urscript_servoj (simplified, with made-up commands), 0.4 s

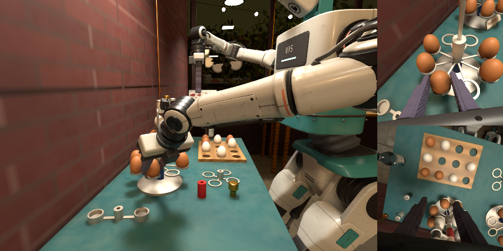R joints 115 55 -98 102 -74 99 -133, 441 -280 308, 0 0 -100, 0 100 0, 56. L joints 68 49 -86 84 -78 36 -36, 595 151 95, 38 -60 -71, -84 -54 0, 43. Torso joints 293. Base. Camera 483 698 339, 1 -98 -21, -100 0 -1
right: servoj([2.0014, 0.9595, -1.7085, 1.7829, -1.2865, 1.7344, -2.3127])
right: rq_move(142)
left: servoj([1.1836, 0.8566, -1.4948, 1.4746, -1.3565, 0.6323, -0.6335])
left: rq_move(169)
set_torso([0.293])
set_base([0.000, 0.000, 0.0000])

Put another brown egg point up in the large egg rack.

left: servoj([1.1766, 0.8529, -1.4934, 1.4683, -1.3555, 0.6273, -0.6403])
left: rq_move(137)
